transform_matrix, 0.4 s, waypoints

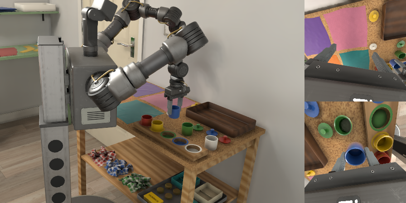R 441 -57 102, 0 0 -100, -92 -40 0, 55. L 553 262 244, 0 0 -100, 0 -100 0, 110. Base. Camera -124 -1337 687, 31 88 -36, 95 -31 6
right matrix: 0.402 -0.915 0.003 0.441 -0.915 -0.402 -0.001 -0.057 0.003 -0.002 -1.000 0.102; gripper: 0.055
left matrix: 1.000 0.000 -0.001 0.553 0.000 -1.000 -0.001 0.262 -0.001 0.001 -1.000 0.244; gripper: 0.110
base: 0.000 0.000 0.000

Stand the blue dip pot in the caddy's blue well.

right matrix: 0.403 -0.915 -0.001 0.413 -0.915 -0.403 -0.002 -0.205 0.002 0.002 -1.000 0.108; gripper: 0.051
left matrix: 1.000 0.000 -0.001 0.554 0.000 -1.000 0.000 0.261 -0.001 0.000 -1.000 0.244
